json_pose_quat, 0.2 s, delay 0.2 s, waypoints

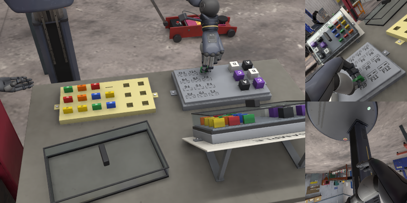R 59 -172 683, 5 98 20, -57 19 -80, 96, tips 15 -12 123, 21 106 124, 4 106 125, -13 107 122, -28 104 102. L 469 544 925, 5 -4 -100, -98 19 -6, 4, tips 15 -38 124, 23 -57 125, 5 -56 124, -10 -43 56, -22 -41 51. Base. Camera 1305 79 1666, -68 21 -70, 29 96 0
{"right": {"position": [0.059, -0.172, 0.683], "rotation": [0.743, -0.597, 0.208, 0.219], "gripper": 0.096, "thumb": [0.015, -0.012, 0.123], "index": [0.021, 0.106, 0.124], "middle": [0.004, 0.106, 0.125], "ring": [-0.013, 0.107, 0.122], "little": [-0.028, 0.104, 0.102]}, "left": {"position": [0.469, 0.544, 0.925], "rotation": [0.007, -0.637, 0.770, -0.030], "gripper": 0.004, "thumb": [0.015, -0.038, 0.124], "index": [0.023, -0.057, 0.125], "middle": [0.005, -0.056, 0.124], "ring": [-0.010, -0.043, 0.056], "little": [-0.022, -0.041, 0.051]}, "base": [0.000, 0.000, 0.000]}

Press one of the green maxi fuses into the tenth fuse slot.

{"right": {"position": [0.059, -0.171, 0.684], "rotation": [0.744, -0.596, 0.211, 0.216]}, "left": {"position": [0.467, 0.544, 0.915], "rotation": [0.003, -0.637, 0.770, -0.028], "gripper": 0.000, "thumb": [0.017, -0.061, 0.115], "index": [0.021, -0.047, 0.120], "middle": [0.005, -0.046, 0.119], "ring": [-0.010, -0.044, 0.055], "little": [-0.021, -0.041, 0.051]}}
